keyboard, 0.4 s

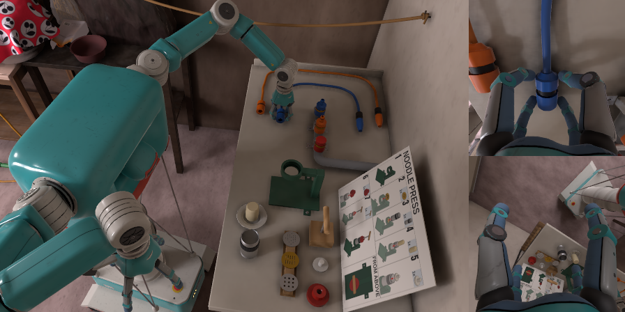R -173 772 317, 0 100 0, 31 0 95, 126, tips 0 -73 123, 72 0 123, 0 72 123, -72 0 123. L 193 1123 1119, 0 100 -1, 80 0 59, 48, tips 0 31 123, 31 0 124, 0 -30 124, -32 0 123. Base. Camera 1147, 1 78 63, 100 -1 0

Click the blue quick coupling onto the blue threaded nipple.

L> x22 thumb 0 -34 -23 index -44 0 -36 middle 0 44 -36 ring 45 0 -35
